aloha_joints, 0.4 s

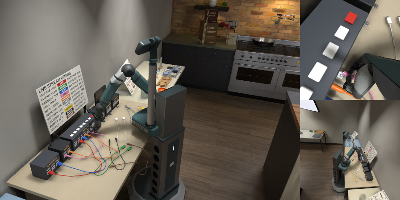R joints -61 34 115 19 138, 303 460 886, -5 73 -69, 24 -66 -71, 1, tips 18 34 106, 19 55 108, 6 45 62. Torso joints 647. Base. Camera -1104 1235 2043, 62 -62 -48, -70 -72 3
[-1.062, 0.590, 2.005, 0.333, 2.411, 0.01, 0.018, 0.034, 0.106, 0.019, 0.055, 0.108, 0.006, 0.045, 0.062, 0.647, 0.000, 0.000, 0.000]

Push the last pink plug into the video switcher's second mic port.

[-1.058, 0.597, 1.991, 0.339, 2.408, 0.00, 0.019, 0.042, 0.102, 0.020, 0.047, 0.103, 0.006, 0.045, 0.062, 0.647, 0.000, 0.000, 0.000]
